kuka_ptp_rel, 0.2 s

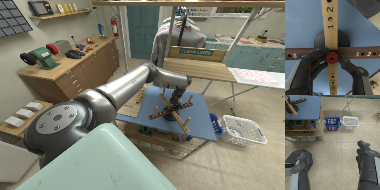R joints 72 135 -85 118 -38 31 146, 308 -574 1181, 63 27 -73, 49 -86 11, 126, tips 0 -75 145, 23 74 147, 0 74 147, -23 74 147. L joints 87 15 -120 53 -63 14 100, 655 192 941, 1 1 -100, -84 55 0, 28, tips 0 22 145, 23 -18 146, 0 -23 147, -23 -18 146. Torso joints 886. Base. Head 42 46. Camera 113 52 1614, 52 47 -72, 67 -74 0

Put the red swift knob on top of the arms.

R: PTP_REL {A1 0.02, A2 0.06, A3 0.00, A4 0.12, A5 0.01, A6 -0.06, A7 0.03}
L: PTP_REL {A1 1.75, A2 -0.42, A3 -4.68, A4 1.30, A5 3.50, A6 3.43, A7 -19.94}
L: GRIP(13.4)
L: SET_thumb({thumb_x 0.0, thumb_y 1.0, thumb_z -0.1})
